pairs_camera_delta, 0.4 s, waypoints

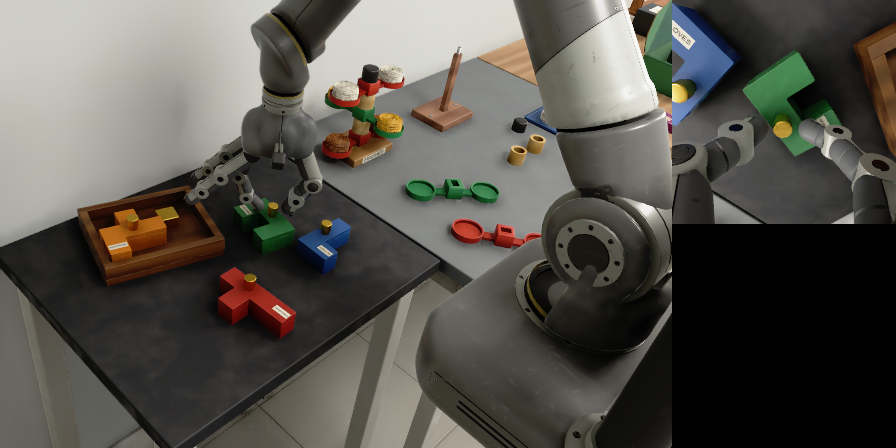R -102 -37 1072, -13 78 61, -99 -11 -7, 27, tips 0 -26 175, 30 125 157, 0 24 178, -30 125 157. Camera 706, 13 -78 -61

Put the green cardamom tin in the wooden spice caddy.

position x=+0 y=+2 z=+1 rotation rx=+0.0 ry=+0.0 rz=+0.1 grip=-8 thumb thumb_x=+0 thumb_y=+4 thumb_z=+0 index index_x=+0 index_y=-1 index_z=+0 middle middle_x=+0 middle_y=-5 middle_z=+0 ring ring_x=+0 ring_y=-1 ring_z=+0
